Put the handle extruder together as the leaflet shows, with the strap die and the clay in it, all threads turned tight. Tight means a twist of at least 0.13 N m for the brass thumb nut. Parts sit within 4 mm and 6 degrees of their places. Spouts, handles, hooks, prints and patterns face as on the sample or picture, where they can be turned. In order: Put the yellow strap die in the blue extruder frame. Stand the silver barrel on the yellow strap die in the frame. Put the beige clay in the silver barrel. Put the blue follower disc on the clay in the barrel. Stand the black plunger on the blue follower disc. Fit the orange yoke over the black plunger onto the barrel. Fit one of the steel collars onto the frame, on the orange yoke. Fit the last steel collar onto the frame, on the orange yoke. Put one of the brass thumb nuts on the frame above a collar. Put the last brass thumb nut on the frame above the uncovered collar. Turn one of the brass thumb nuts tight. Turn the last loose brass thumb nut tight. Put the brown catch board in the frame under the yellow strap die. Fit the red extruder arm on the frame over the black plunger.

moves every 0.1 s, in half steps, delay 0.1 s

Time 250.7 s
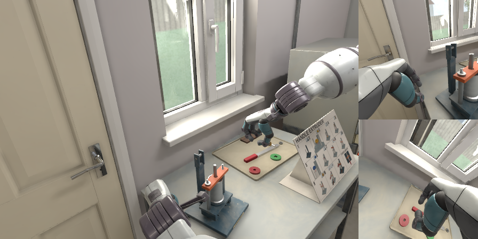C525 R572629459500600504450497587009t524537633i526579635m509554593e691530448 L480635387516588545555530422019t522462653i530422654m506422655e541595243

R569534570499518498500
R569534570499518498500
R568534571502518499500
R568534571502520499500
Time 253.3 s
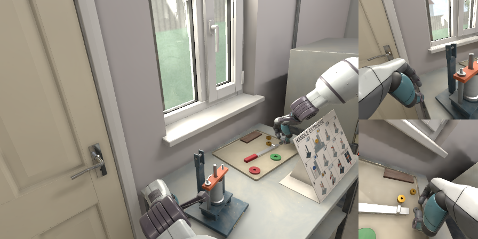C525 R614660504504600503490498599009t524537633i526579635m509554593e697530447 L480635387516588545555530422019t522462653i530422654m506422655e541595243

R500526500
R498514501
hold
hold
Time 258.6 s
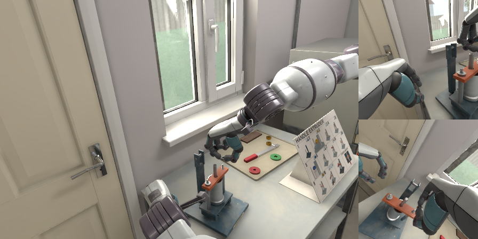C525 R526617415501600504422498563003t524542633i527574635m509556579e651550446 L480635387516588545555530422019t522462653i530422654m506422655e541595243

R500504500
hold
hold
hold
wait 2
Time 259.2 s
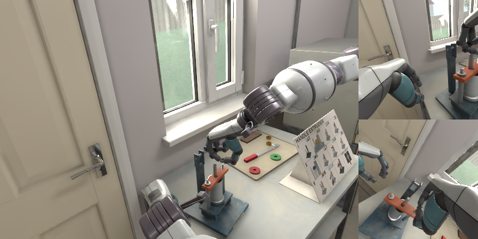C525 R526617414500600503422498563003t524542633i527574635m509556579e651551445 L480635387516588545555530422019t522462653i530422654m506422655e541595243

R500504500500502500500
R499510498
R499514498
R497514500
R500514500
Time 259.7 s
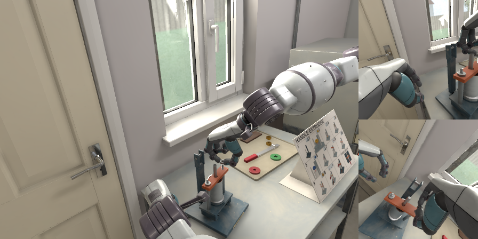C525 R525620414501600503423498564003t524542633i527574635m509556579e651552445 L480635387516588545555530422019t522462653i530422654m506422655e541595243

R500514500
R500516500
R500518500
R500518500
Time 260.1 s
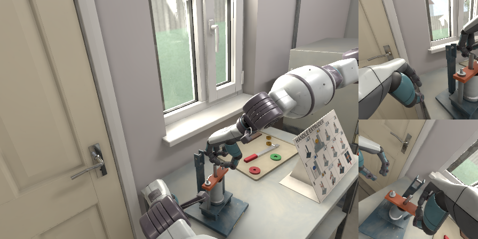C525 R525623414501600503423498564003t524542633i527574635m509556579e650553444 L480635387516588545555530422019t522462653i530422654m506422655e541595243

R500512500
R500506500
hold
hold
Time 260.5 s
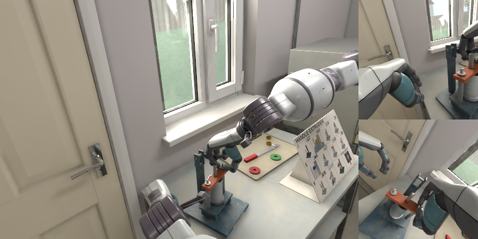C525 R525625414501600503423498564003t524542633i527574635m509556579e650554444 L480635387516588545555530422019t522462653i530422654m506422655e541595243

Rt501507498i502492496
Rt500502499i500497499
Rt500499500i500501500
hold
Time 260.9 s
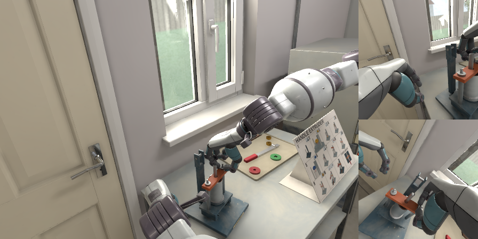C525 R525625414500600503423498564003t524542633i527574635m509556579e650554444 L480635387516588545555530422019t522462653i530422654m506422655e541595243

Rt500499500i500501500
Rt500499500i500501500
Rt500496500i499504500
Rt500496500i499505500
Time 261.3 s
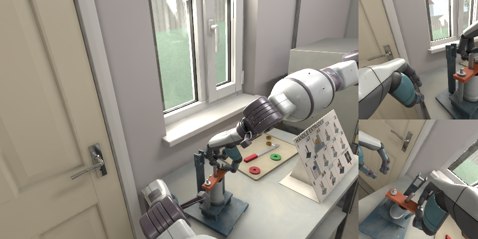C525 R525625414500600503423498564006t524540633i526577635m509556579e650554444 L480635387516588545555530422019t522462653i530422654m506422655e541595243

hold
Rm500499504
Rt500499500m500500507
Rm500500507
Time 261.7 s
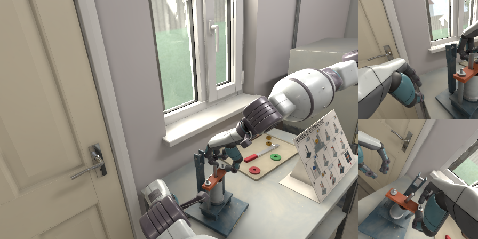C525 R525625414500600503423498564011t524537633i526581635m509555581e650554444 L480635387516588545555530422019t522462653i530422654m506422655e541595243

Rm500500507
Rm500499506
Rm500499505
hold
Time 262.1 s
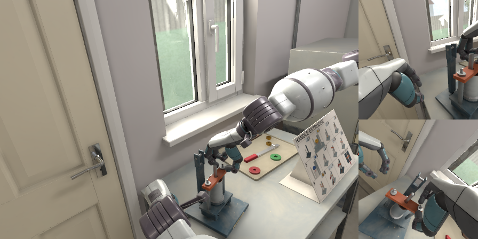C525 R525625414500600503423498564011t524536633i526581635m509554590e650554444 L480635387516588545555530422019t522462653i530422654m506422655e541595243

R500498500m500500502
R500494500t500498500i500502500
R501486502
R506482508500502500500
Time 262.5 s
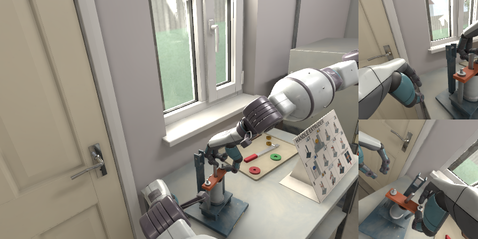C525 R525624414500600503423498564013t524535633i526582635m509554593e651554444 L480635387516588545555530422019t522462653i530422654m506422655e541595243

R523492530500506500500
R542508551500510500500
R557518570500514500500e555472513
R561522579500516500500e560468512
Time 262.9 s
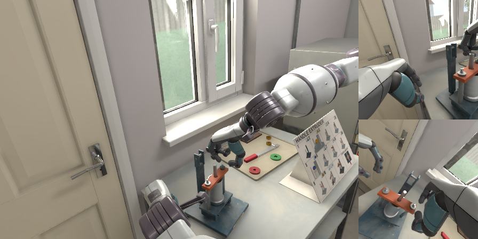C525 R533624424501600503427498569014t524534633i526583635m509554593e659550446 L480635387517588545555530422019t522462653i530422654m506422655e541595243

R565524584500518500500e563470510
R565526581500518500500e562472508
R564524582501518502500
R564522582501516502500
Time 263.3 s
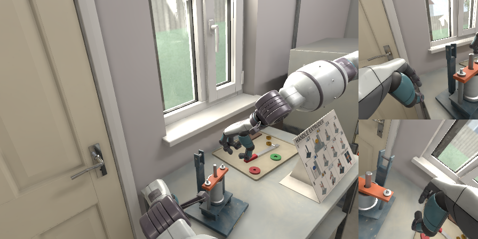C525 R547630442501600504437498578014t524534633i526583635m509554593e672543448 L480635387517588545555530422019t522462653i530422654m506422655e541595243

R565522584500516500500
R566524583500518500500
R565524581500518500500
R564524582501518502500
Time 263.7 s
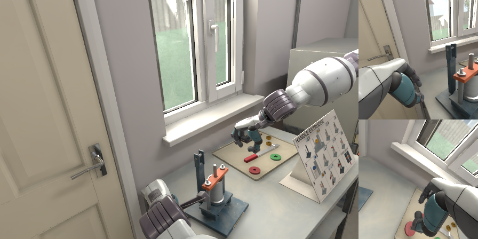C525 R561635460501600503448498585014t524534633i526583635m509554593e682538448 L480635387516588545555530422019t522462653i530422654m506422655e541595243

R564524582501516502500
R566524583500516500500
R565522584500518500500
R564524582501518502500
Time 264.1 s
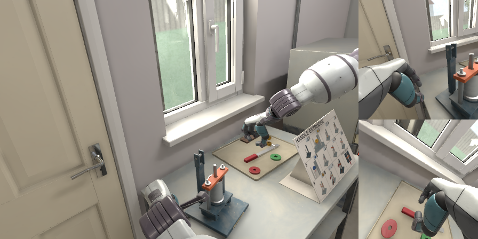C525 R573639475500600503457498590014t524534633i526583635m509554593e689533448 L480635387516588545555530422019t522462653i530422654m506422655e541595243

R564524582501516502500
R565524581502516499500
R565522581502518499500
R565522581501518502500
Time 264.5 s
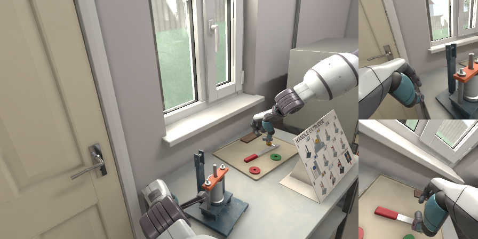C525 R587645493501600503469497595014t524534633i526583635m509554593e693530448 L480635387516588545555530422019t522462653i530422654m506422655e541595243

R564522582501516502500
R562524581501516502500
R556522573503516500500
R548520559502514499500e496500501
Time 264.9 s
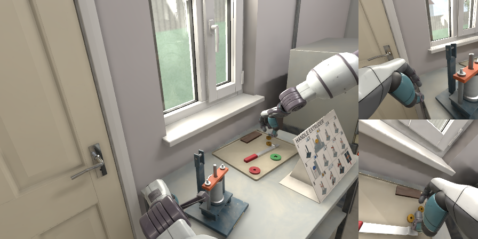C525 R602650513500600504483496598014t524534633i526583635m509554593e694530447 L480635387516588545555530422019t522462653i530422654m506422655e541595243

R528518536
R509516515
R504514502
hold
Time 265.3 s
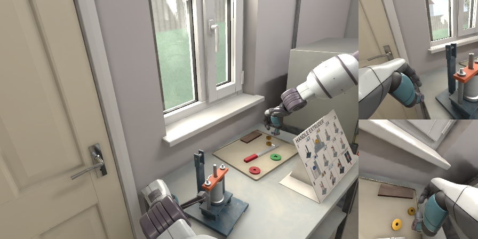C525 R606654517501600504486497599014t524534633i526583635m509554593e693531448 L480635387516588545555530422019t522462653i530422654m506422655e541595243

R500502500
hold
hold
hold
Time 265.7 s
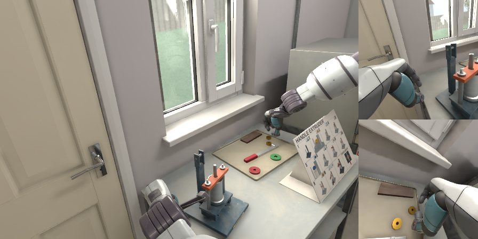C525 R606654518501600504486496599014t524534633i526583635m509554593e693531448 L480635387516588545555530422019t522462653i530422654m506422655e541595243

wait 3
R498504501500502500500
R496510501
R492522499501502502500
R490530500
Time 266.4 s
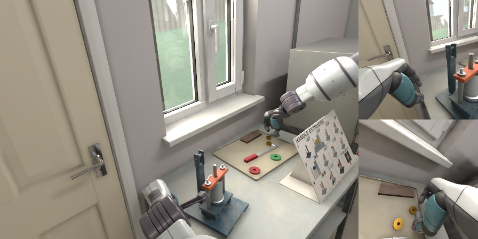C525 R605657518500600504487496599014t524534633i526583635m509554593e692533448 L480635387516588545555530422019t522462653i530422654m506422655e541595243

R493536498
R496534498
R500526500
R499516498
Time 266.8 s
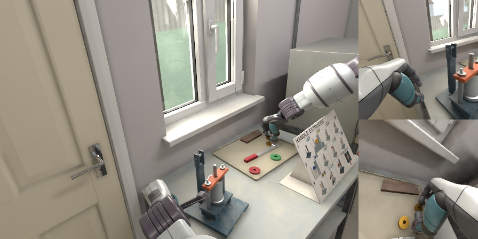C525 R604663517500600504487496599014t524534633i526582635m509554593e689538447 L480635387516588545555530422019t522462653i530422654m506422655e541595243

R500506500
R500506500t500503500i500497500
Rt500504501i500495500
hold
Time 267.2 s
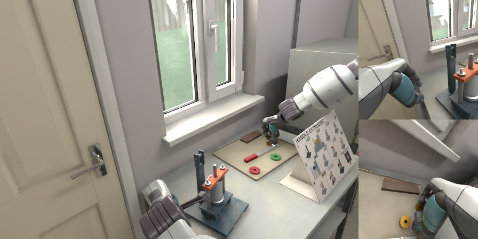C525 R604663517500600505487495599010t524537633i526579635m509554593e688538447 L480635387516588545555530422019t522462653i530422654m506422655e541595243

Ri500496501
Rt500499500i500499500
Rt501502498i501496498m500500497
Rt501505497i501494496m500499496
Rt501506498i501494497
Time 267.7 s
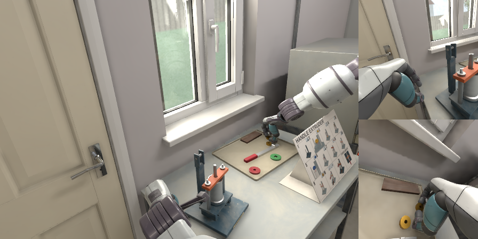C525 R604664517500600505487495599009t524537632i526577634m509554591e688539447 L480635387516588545555530422019t522462653i530422654m506422655e541595243

Rt501507498i501493498m500500496
Rt501507499m500500496
Rm500500496
Rm500500496
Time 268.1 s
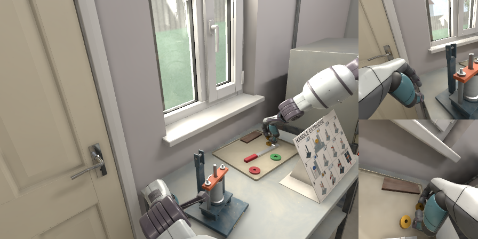C525 R604664517500600505487495599007t524538632i526577634m509554586e688539447 L480635387516588545555530422019t522462653i530422654m506422655e541595243

Rm500500496
hold
R501502502m500500497
R501500502
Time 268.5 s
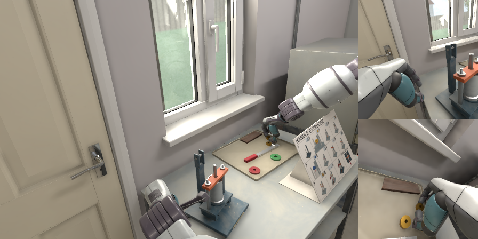C525 R604664517500600504487496599007t524538632i526577634m509554582e688538447 L480635387516588545555530422019t522462653i530422654m506422655e541595243

R501498502t501507498m500501498
R500490500
R500480500i501493497m500502499
R494468489500498500500
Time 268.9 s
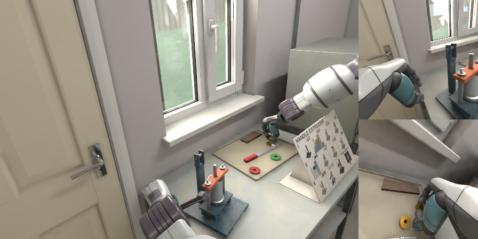C525 R604662517500600505487495599007t524538632i526577635m509555580e689537447 L480635387516588545555530422019t522462653i530422654m506422655e541595243

R482458471500494500500
R469452450500488500500
R459454431500482500500
R451460417500478500500
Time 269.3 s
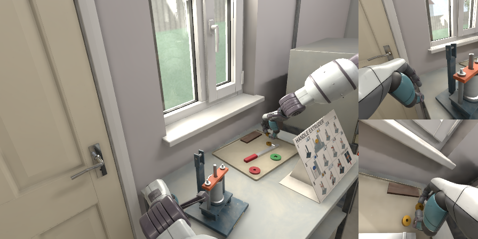C525 R598652507499600505479495598008t524538632i526577635m509556579e693531448 L480635387516588545555530422019t522462653i530422654m506422655e541595243

R450464412499478498500
R448464414497478500500
R448462414497480500500
R448462414498480501500
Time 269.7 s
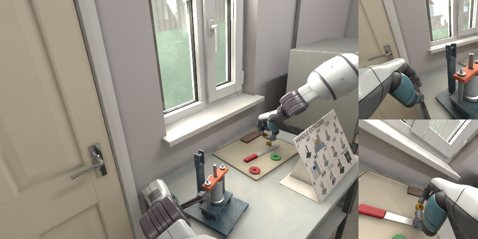C525 R589645491499600505465495594008t524538632i526577635m509556579e695528447 L480635387517588545555530422019t522462653i530422654m506422655e541595243

R448462414500478500500
R448462416499478498500
R448464416497478500500
R445464416498478501500
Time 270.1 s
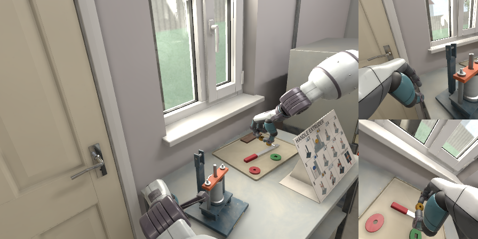C525 R577637472499600505451495587008t524538632i526577635m509556579e694529448 L480635387516588545555530422019t522462653i530422654m506422655e541595243

R442462418498478501500e480508503
R440462420497478500500e475510504
R439460421499480498500e471514505
R439464421500480500500
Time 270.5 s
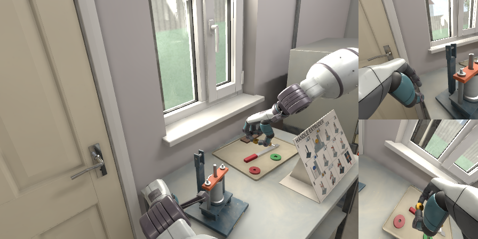C525 R564627453498600504436496577008t524538632i526577635m509556579e688531448 L480635387516588545555530422019t522462653i530422654m506422655e541595243

R436462420498478501500
R436462423498478501500
R434462425500478500500
R433462426500478500500
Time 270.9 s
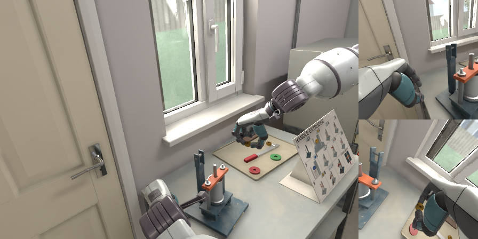C525 R550619436497600504424496565008t524538632i526577635m509556579e680537449 L480635387516588545555530422019t522462653i530422654m506422655e541595243

R431462427498478501500e442522500
R431464430497480500500
R429462431500480500500
R429462428500478500500
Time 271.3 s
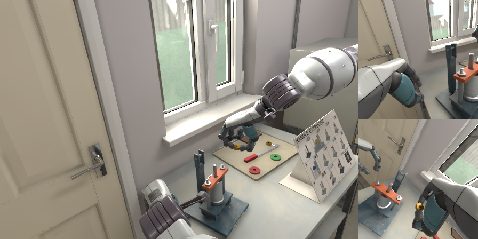C525 R536612422497600502416496554008t524538632i526577635m509556579e666543448 L480635387516588545555530422019t522462653i530422654m506422655e541595243

R429462428498478501500
R429464431498480501500e424516490
R429470431500480500500e420514488
R435490436500482500500e428520485
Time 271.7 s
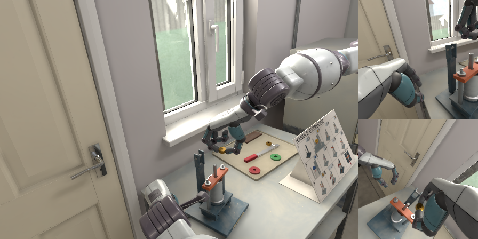C525 R521604407497600502409496541008t524538632i526577635m509556579e649547446 L480635387516588545555530422019t522462653i530422654m506422655e541595243

R448522446500488500500e443528481
R466548466498494501500e464530483
R484560482
R496556495
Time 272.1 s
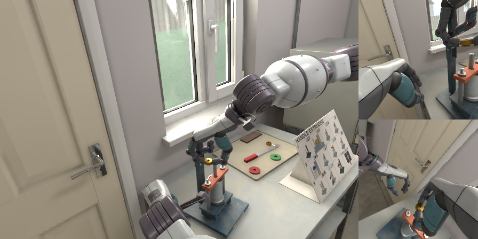C525 R511612397497600501406497533008t524538632i526577635m509556579e640553443 L480635387516588545555530422019t522462653i530422654m506422655e541595243

R500538500501500502500
R501522502
R500510500
R500504500
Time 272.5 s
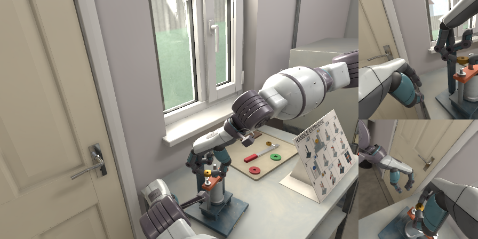C525 R511617397496600502406496533008t524538632i526577635m509556579e641556442 L480635387516588545555530422019t522462653i530422654m506422655e541595243

hold
hold
hold
hold
hold
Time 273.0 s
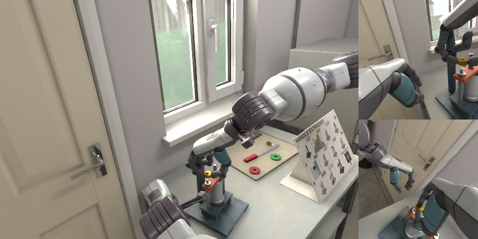C525 R511618397496600502406496533008t524538632i526577635m509556579e641556442 L480635387516588545555530422019t522462653i530422654m506422655e541595243

hold
R500504500
R498508501
R497512500
R497514500
R499514498
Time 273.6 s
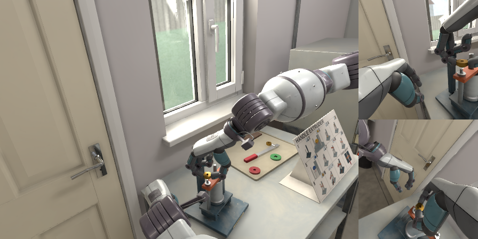C525 R510620397496600502406496533008t524538632i526577635m509556579e640557441 L480635387516588545555530422019t522462653i530422654m506422655e541595243

R500514500
R500512500
R500510500
hold
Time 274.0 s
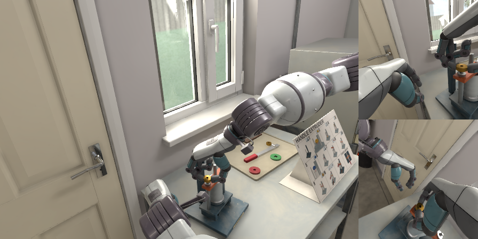C525 R510623397496600502406496533008t524538632i526577635m509556579e640558441 L480635387516588545555530422019t522462653i530422654m506422655e541595243

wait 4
Rt501504499i501496499
Rt500501500i500499500
Rt500499500i500501500
hold
Rt500499499i500501499
R500502500t500499499
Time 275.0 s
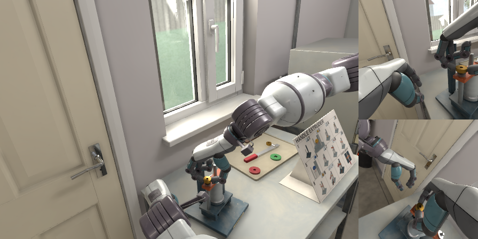C525 R510623397496600502406496533011t524536632i526579635m509556579e640558441 L480635387516588545555530422019t522462653i530422654m506422655e541595243

Rt500496500i499503499
hold
Rt500498500i499503500m500500501
Rt501500501m500499506
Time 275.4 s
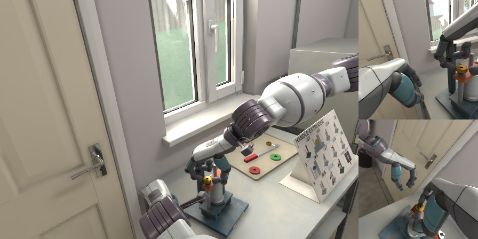C525 R510623397496600502406496533016t524533632i526582634m509556579e640558441 L480635387516588545555530422019t522462653i530422654m506422655e541595243

Ri500501501m500500507
Rm500500507
Rm500500507
Rm500499506
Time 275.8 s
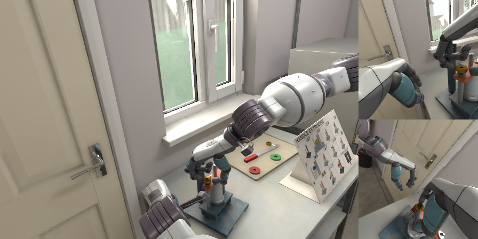C525 R510623397496600502406496533015t525533633i526583635m509555589e640558441 L480635387516588545555530422019t522462653i530422654m506422655e541595243

Rm500499505
R500498500
R500494500
R500488500
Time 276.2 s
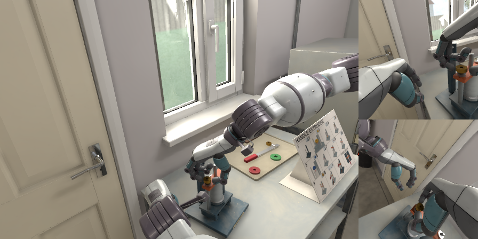C525 R510622397496600502406496533015t525533633i526583635m509554593e640558441 L480635387516588545555530422019t522462653i530422654m506422655e541595243

R500480500
R501464502e499480508
R505442504e501468512
R524436514500506500500
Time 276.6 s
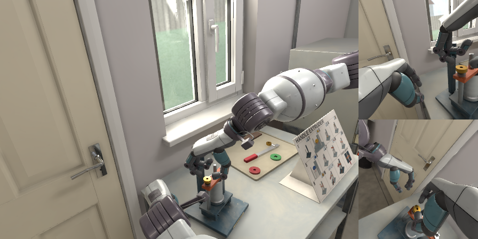C525 R511615397496600502406496533015t525533633i526583635m509554593e641554442 L480635387517588545555529422019t522462653i530422654m506422655e541595243

R548444533500518500500
R571476543499528498500
R582506553499538498500
R586526555500544497500
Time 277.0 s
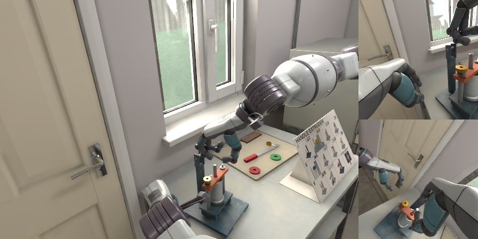C525 R524608406496600502414496551015t525533633i526583635m509554593e652549446 L480635387517588545555530422019t522462653i530422654m506422655e541595243

R586536555500544497500e560486509
R586536555502544499500e556484507
R585536558502546499500e553486507
R586538560500546497500
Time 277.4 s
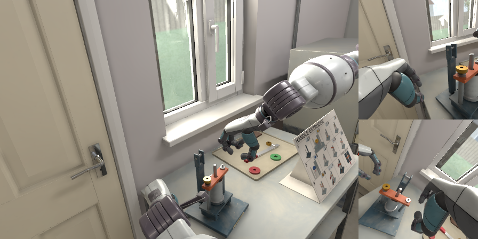C525 R545617420497600503439496579015t525533633i526583635m509554593e665546448 L480635387517588545555530422019t522462653i530422654m506422655e541595243

R582536563500546497500
R579536566502546499500
R575538568502544499500
R572538573500544497500
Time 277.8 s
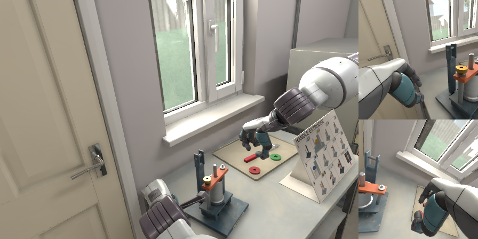C525 R560623432498600504464496593015t525533633i526583635m509554593e675544448 L480635387516588545555530422019t522462653i530422654m506422655e541595243

R569536576500546497500
R566536578502546499500e521486501
R561536582502546499500e516486501
R556536586502544499500
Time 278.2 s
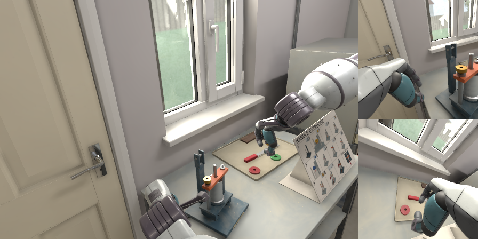C525 R576632451500600504502496600015t525533633i526583635m509554593e681541448 L480635387516588545555530422019t522462653i530422654m506422655e541595243

R554536587500544497500
R551538589500546497500
R545534591502546499500
R544534593502544499500
